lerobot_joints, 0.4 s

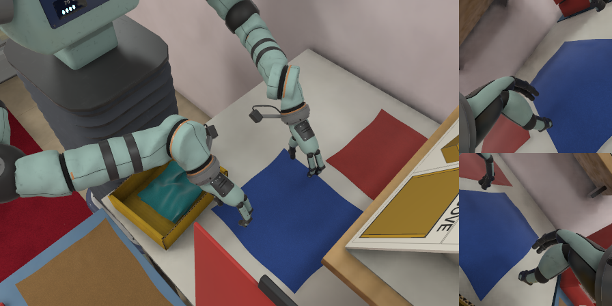R joints 60 34 -69 91 51 -81 95, 541 -63 96, 3 0 -100, 100 8 3, 49, tips 13 8 104, 18 70 105, 3 70 105. L joints 36 24 -29 84 40 -74 47, 574 147 67, 7 -2 -100, -98 20 -7, 49, tips 12 -8 105, 18 -70 106, 3 -70 106. Torso joints 314. Base. Camera 773 -317 780, -40 43 -81, 74 67 -1
{"right_j1.pos": 60.4, "right_j2.pos": 33.7, "right_j3.pos": -68.8, "right_j4.pos": 91.3, "right_j5.pos": 51.3, "right_j6.pos": -81.2, "right_j7.pos": 95.1, "right_grip.pos": 61, "right_thumb_x.pos": 12.5, "right_thumb_y.pos": 8.4, "right_thumb_z.pos": 104.5, "right_index_x.pos": 18.1, "right_index_y.pos": 70.0, "right_index_z.pos": 104.9, "right_middle_x.pos": 3.3, "right_middle_y.pos": 70.4, "right_middle_z.pos": 105.1, "left_j1.pos": 35.6, "left_j2.pos": 24.2, "left_j3.pos": -29.5, "left_j4.pos": 84.5, "left_j5.pos": 40.2, "left_j6.pos": -73.5, "left_j7.pos": 46.8, "left_grip.pos": 61, "left_thumb_x.pos": 12.4, "left_thumb_y.pos": -8.2, "left_thumb_z.pos": 104.6, "left_index_x.pos": 17.9, "left_index_y.pos": -70.3, "left_index_z.pos": 105.6, "left_middle_x.pos": 3.1, "left_middle_y.pos": -70.3, "left_middle_z.pos": 105.7, "t1.pos": 313.9, "forward.pos": 0.0, "left.pos": 0.0, "turn_left.pos": 0.0}

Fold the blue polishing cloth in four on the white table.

{"right_j1.pos": 60.5, "right_j2.pos": 29.2, "right_j3.pos": -69.2, "right_j4.pos": 81.3, "right_j5.pos": 48.7, "right_j6.pos": -76.1, "right_j7.pos": 92.8, "right_grip.pos": 61, "right_thumb_x.pos": 12.6, "right_thumb_y.pos": 8.5, "right_thumb_z.pos": 104.5, "right_index_x.pos": 18.0, "right_index_y.pos": 69.7, "right_index_z.pos": 104.9, "right_middle_x.pos": 3.3, "right_middle_y.pos": 69.7, "right_middle_z.pos": 105.2, "left_j1.pos": 38.6, "left_j2.pos": 22.1, "left_j3.pos": -29.8, "left_j4.pos": 76.0, "left_j5.pos": 38.4, "left_j6.pos": -70.1, "left_j7.pos": 46.3, "left_grip.pos": 62, "left_thumb_x.pos": 12.5, "left_thumb_y.pos": -7.9, "left_thumb_z.pos": 104.6, "left_index_x.pos": 17.9, "left_index_y.pos": -70.3, "left_index_z.pos": 105.7, "left_middle_x.pos": 3.2, "left_middle_y.pos": -70.2, "left_middle_z.pos": 105.7, "t1.pos": 313.9, "forward.pos": 0.2, "left.pos": 0.1, "turn_left.pos": 0.0}
